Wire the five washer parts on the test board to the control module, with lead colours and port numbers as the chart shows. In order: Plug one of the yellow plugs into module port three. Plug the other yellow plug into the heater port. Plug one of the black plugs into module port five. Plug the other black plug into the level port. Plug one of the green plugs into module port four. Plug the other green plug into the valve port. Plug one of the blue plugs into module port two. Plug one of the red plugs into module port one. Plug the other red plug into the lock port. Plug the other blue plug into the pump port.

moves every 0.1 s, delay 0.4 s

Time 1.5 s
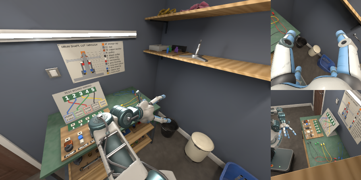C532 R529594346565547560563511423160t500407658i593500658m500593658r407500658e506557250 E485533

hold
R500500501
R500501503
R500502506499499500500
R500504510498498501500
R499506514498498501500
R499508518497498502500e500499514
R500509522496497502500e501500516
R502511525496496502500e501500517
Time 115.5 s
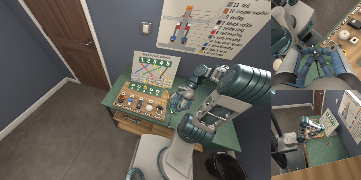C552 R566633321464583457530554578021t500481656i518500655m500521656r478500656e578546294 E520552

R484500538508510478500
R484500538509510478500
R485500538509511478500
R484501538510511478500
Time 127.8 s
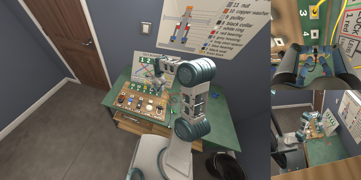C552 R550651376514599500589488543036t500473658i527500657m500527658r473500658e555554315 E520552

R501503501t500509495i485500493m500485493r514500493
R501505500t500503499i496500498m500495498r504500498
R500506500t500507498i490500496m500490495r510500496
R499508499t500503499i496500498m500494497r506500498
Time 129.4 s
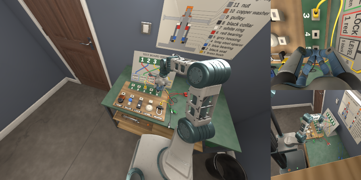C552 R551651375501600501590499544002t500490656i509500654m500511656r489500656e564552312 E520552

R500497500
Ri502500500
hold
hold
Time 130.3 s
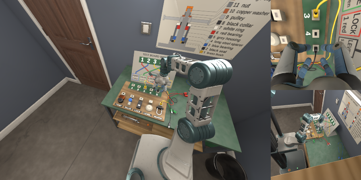C552 R551649375501600501590499544051t500465657i535500657m500535657r465500657e564552311 E520552

R510484494490479500500
R515490491490477501500
R517495490490477501500
R518498489490477502500
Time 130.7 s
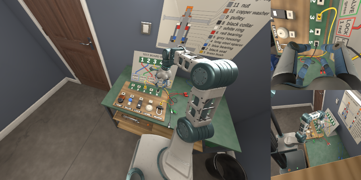C552 R551635375500600497584502555051t500465657i535500657m500535657r465500657e565550308 E520552

R518500489490477503500
R519501488490478504500
R519500489490479505500e514515507
R515500491491481505500e521529506
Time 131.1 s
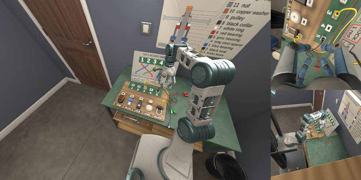C552 R558631371503598483560512579051t500465657i535500657m500535657r465500657e566552311 E520552

R513501491493484504500e519526504
R512502490493486504500
R514502492492484505500
R517503491491481507500
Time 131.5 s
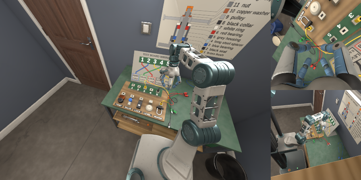C552 R566630366504595470531528591051t500465657i535500657m500535657r465500657e571555314 E520552

R520504489490480508500
R518507489489480509500
R516510490489480510500
R515513490489480510500
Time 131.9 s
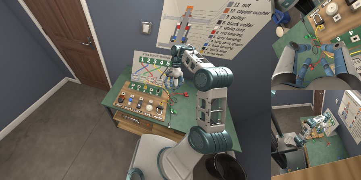C552 R572631361506592460506539592051t500465657i535500657m500535657r465500657e577563316 E520552

R514515491489481511500
R512517493489481512500
R509519495489481512500
R508521496489482512500
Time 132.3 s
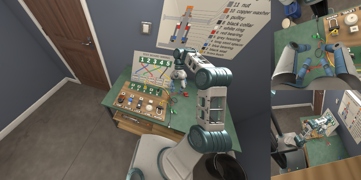C552 R579634356507585448472551581051t500465657i535500657m500535657r465500657e580565319 E520552

R506521497489484512500
R504520498490485512500
R502520498493489509500
R502520498496494505500
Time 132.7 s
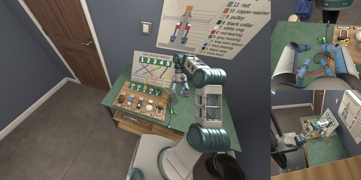C552 R584642353509577437442555560051t500465657i535500657m500535657r465500657e583571325 E520552

R502514498
R501506499500500501500
hold
hold
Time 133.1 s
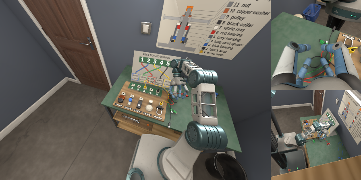C552 R586650352510570429424551540051t500465657i535500657m500535657r465500657e583579332 E520552

hold
hold
hold
R499485497500503500500
R497469492500508501500
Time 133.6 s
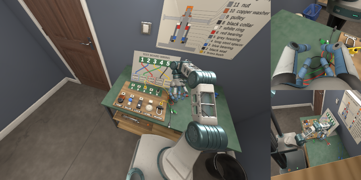C552 R586653352510570429423550539051t500465657i535500657m500535657r465500657e584581333 E520552

R493458484500513501500
R490456477499516501500
R485464466498518502500
R481476456497519502500
R478489450495519502500
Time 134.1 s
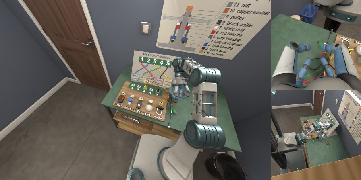C552 R585644349503570429426550545051t500465657i535500657m500535657r465500657e583575331 E520552

R476499449494518502500
R478511453493516501500e471492495
R481521458492515501500e478501504
R485531467491514501500
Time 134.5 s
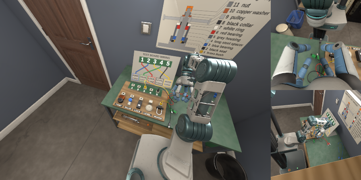C552 R578631333482568429439549563051t500465657i535500657m500535657r465500657e576556319 E520552

R489540476491514502500
R493540485493510501500
R496534492496506500500
R498520496
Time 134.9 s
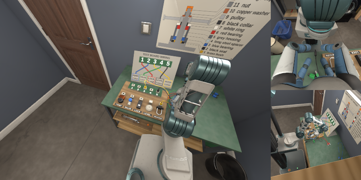C552 R569637314462560430455554571051t500465657i535500657m500535657r465500657e564551315 E520552

R500508499
hold
R500500500
hold
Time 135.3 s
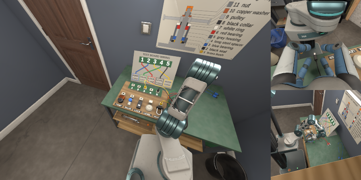C552 R566652308451553431463560571051t500465657i535500657m500535657r465500657e568560322 E520552

hold
hold
hold
R495513493t500505500i495500500m500495500r505500500
R491525486499499501500
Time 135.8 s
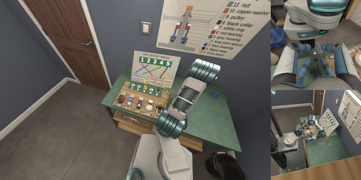C552 R566653308452554431464560572051t500465657i535500657m500535657r465500657e568561323 E520552

R492520490t500505500
R497507497t500504500i495500500m500495500r505500500
Rt500502499i497500499m500497499r503500499
R500501500t500504499i493500498m500493498r507500498
R500510500t500501499i498500499m500498499r502500499
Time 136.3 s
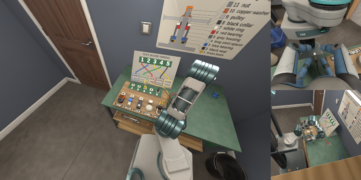C552 R564659305452553430463560571044t500469658i532500657m500532657r468500657e569563324 E520552

R500517499t500503499i496500499m500496499r504500499
R500514499t500503501i498500501m500493501r507500501
R501506500t500507501
R501502501t500502501i498500501m500498501r502500501
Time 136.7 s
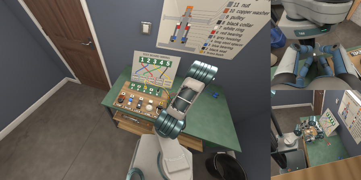C552 R563661304452553430462560571036t500473657i527500657m500528657r472500657e569564325 E520552

Rt500504500i497500500m500503500r497500500
Rt500503500i496500501
Rt500503500i496500500
Rt500502499i497500499m500494499r506500499
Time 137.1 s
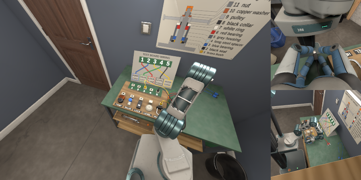C552 R563666304452552430462560571026t500477657i524500657m500522657r478500657e572568327 E520552

R500498500t500503498i495500497m500490497r510500497
R500490500t500500501i499500500m500496500r504500500
R500481500t500501500i499500500m500499499r500500499
R500475500t500502499i496500499m500496498r504500498
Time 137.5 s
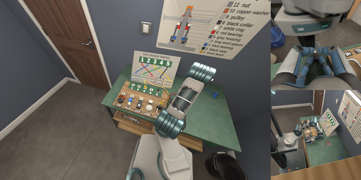C552 R564666304452553430462560571024t500481657i520500657m500524657r476500657e572568327 E520552

R500474499
R500483500t500503499i495500498m500495498r506500498
Rm500495498
R500500500
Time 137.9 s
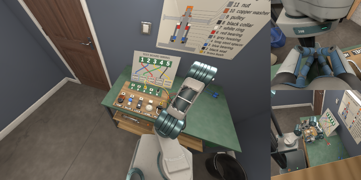C552 R563662304452553430463560571020t500482657i518500656m500522657r478500657e570565325 E520552

hold
hold
hold
Rt500495502i506500503m500497501r502500501
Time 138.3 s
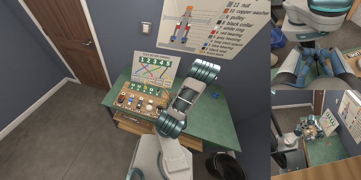C552 R563655304452553430463560571017t500485656i513500655m500521657r479500657e567560322 E520552

R500490501500500498500
R499472503499500495500m500496501r503500501
R498456507498501490500r504500500
R497448511498502484500m500495499r505500499
R495455515498503480500
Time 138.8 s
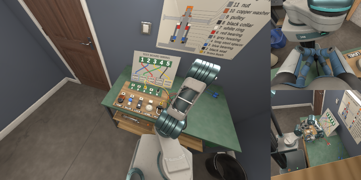C552 R563654304452553430463560571018t500484657i515500656m500521658r479500658e566559321 E520552

R493471516498503478500m500495498r505500498
R492486517498504477500m500494497r506500497e483496495
R492494518500505477500e483499501
R492498519501506477500m500494497r506500497
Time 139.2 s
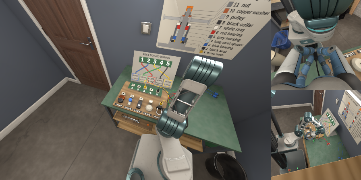C552 R563639307460559430473566571021t500481658i518500657m500521659r479500659e558551313 E520552

R492500519503506477500r506500497
R491500519504506478500m500493497r507500497
R489499519506506478500
R488499519507507478500m500493496r507500496
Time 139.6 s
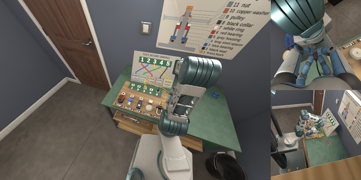C552 R561631314477569432501571571020t500481658i518500657m500521659r480500659e550548309 E520552

R487499519508508479500m500492496
R486500519510508480500
R485500519511508481500r508500496
R484499518512509481500m500492496
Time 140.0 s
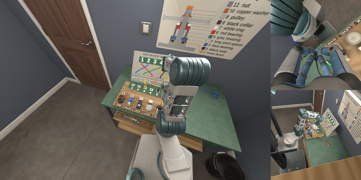C552 R557631323496578437531561573020t500481658i518500657m500520659r480500658e542548309 E520552

R484499519513509482500
R482500518514509483500m500491496
R480500517516509485500r509500497
R479499516517510486500
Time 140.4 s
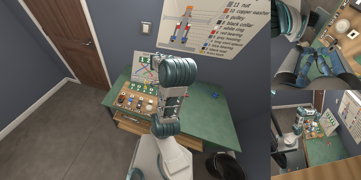C552 R551631333516585450558533575020t500481658i518500657m500520658r480500658e529549308 E520552

R478499515517510487500
R477501515518510488500m500490496r509500496
R476503514519510489500
R478513511518510491500r510500496
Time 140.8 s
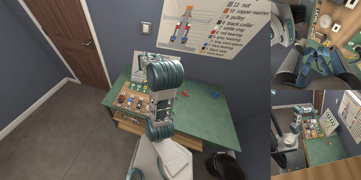C552 R544631340529588463571506570020t500481658i518500657m500520658r480500658e521549305 E520552

R480529509516509493500
R485537506513506495500r510500495
R490533503508503498500m500489495
R496522500504501500500
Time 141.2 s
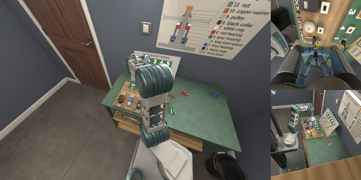C552 R535631347541589481579475555020t500481658i518500657m500520658r480500658e512549299 E520552

R499510500
R500502500m500488495r510500495
hold
hold
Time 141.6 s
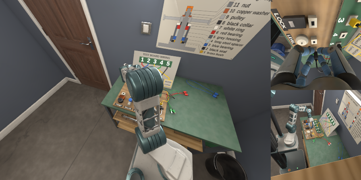C552 R528645350547588493582459541020t500481658i518500657m500520658r481500658e506550298 E520552

Rm500488495r511500495
hold
R502500500
hold
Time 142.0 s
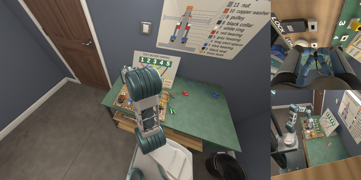C552 R528647350547588494582459541020t500481658i518500657m500520658r480500658e505551299 E520552

Rm500487495
Rm500487494r512500495
hold
hold
Rr512500494
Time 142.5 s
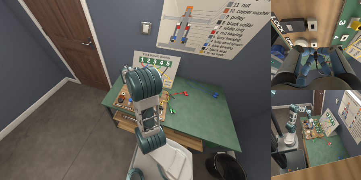C552 R528647350547588494582459541020t500481658i518500657m500520658r480500658e505551299 E520552

Rr513500494
R500505500
R501510499499500499500
R501512499m500487493
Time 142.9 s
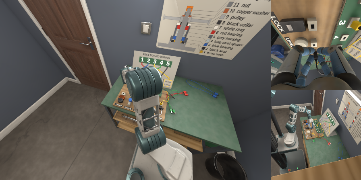C552 R528647350547588494582459541019t500481658i518500657m500519658r480500658e505551299 E520552

R500511500
R500508500
R500505500m500486493r513500493
R500506500r514500493
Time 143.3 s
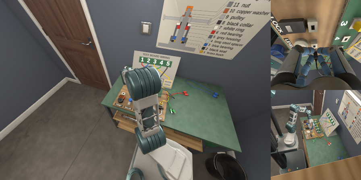C552 R528650350548588493581459541019t500481658i518500657m500519658r480500658e505551300 E520552

R500507500
R500505500
hold
hold
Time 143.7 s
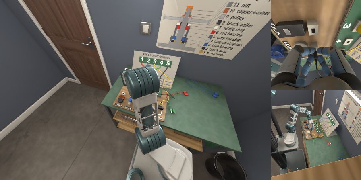C552 R528653350548588493581459541019t500481658i518500657m500519658r481500658e504552302 E520552

Rt500505500i495500500m500493497r508500497
R500502500500500499500m500498499r502500499
Rt500505500m500499500r501500500
R500503500t500505500i495500500m500499500
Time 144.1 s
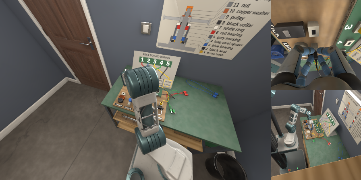C552 R528655350548588493581459541019t500481658i518500657m500519658r481500658e504553303 E520552

R501504500501500500500t500505500i495500500
R500504500t500505500i495500500r502500499
R500503500t500506500i495500500
R500502500t500503499i497500499m500497499r504500499
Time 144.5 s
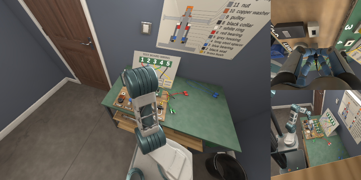C552 R528655350549587493581458541016t500486658i514500657m500521658r479500658e504553303 E520552

Rt500504497i494500496m500493497r508500497
Ri494500496
R500501501m500493497r507500497
hold
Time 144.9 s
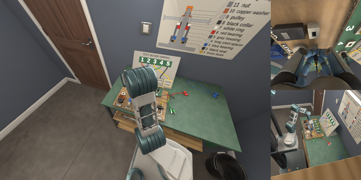C552 R528656350549587494581458541012t500490659i511500659m500521658r479500658e503554303 E520552

Rt500503498i495500497
Ri496500497
hold
hold
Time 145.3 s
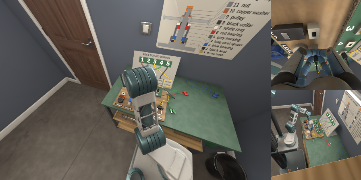C552 R528657350549587493581458541011t500490658i511500658m500520658r480500658e503554304 E520552

Rt500502499i496500498
hold
hold
hold
hold
hold
Ri497500498
hold
hold
Rt500501498
hold
Rt500501499
hold
hold
hold
hold
hold
hold
hold
hold
Ri498500498
hold
hold
Ri497500499
hold
hold
Rt500501499
hold
hold
hold
hold
hold
hold
hold
hold
hold
hold
hold
hold
hold
hold
hold
hold
hold
hold
hold
hold
hold
hold
Ri498500498
hold
hold
Ri498500499
hold
hold
hold
hold
hold
hold
hold
hold
hold
hold
hold
hold
hold
hold
hold
hold
Ri497500499
hold
hold
hold
hold
hold
hold
hold
hold
hold
hold
hold
hold
hold
hold
hold
hold
hold
Ri498500499
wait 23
R501501500501500503500
R501501500502500506500
R500502500502500507500
R499503501502500507500
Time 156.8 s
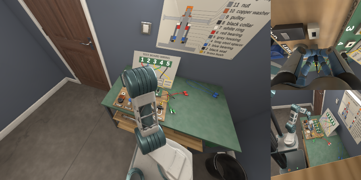C552 R528657350549587493581458541012t500489656i512500656m500520658r480500658e503554304 E520552

R500503501502500506500
R500502500502500505500
hold
R500502501
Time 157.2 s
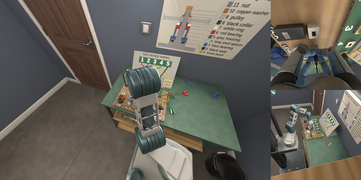C552 R528657350543590495583462540012t500489656i512500656m500520658r480500658e506552301 E520552

hold
hold
hold
hold
